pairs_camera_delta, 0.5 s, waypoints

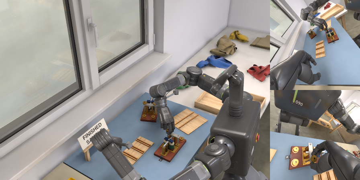R 181 217 1614, 4 83 55, 36 50 -79, 21, tips 14 27 125, 24 63 126, 6 63 126, -11 43 56, -22 42 51. L -79 301 1333, 4 83 55, -25 54 -80, 17, tips 15 -24 124, 15 -69 126, 7 -43 74, -10 -40 66, -21 -40 59. Base. Camera 1167, -4 -84 -54

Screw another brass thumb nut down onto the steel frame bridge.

R: position x=-1 y=+0 z=+0 rotation rx=+1.9 ry=+47.0 rz=+31.2 grip=-4 thumb thumb_x=+0 thumb_y=+1 thumb_z=+0 index index_x=+0 index_y=-1 index_z=+0 middle middle_x=+0 middle_y=-6 middle_z=-2 ring ring_x=+0 ring_y=+0 ring_z=+0 little little_x=+0 little_y=+0 little_z=+0 | L: position x=+0 y=+1 z=+0 grip=+1 thumb thumb_x=+0 thumb_y=+0 thumb_z=+0 index index_x=+0 index_y=+0 index_z=+0 middle middle_x=+0 middle_y=+0 middle_z=-1 ring ring_x=+0 ring_y=+0 ring_z=+0 little little_x=+0 little_y=+0 little_z=+0 | base forward=+0 left=+0 turn_left=+0.0
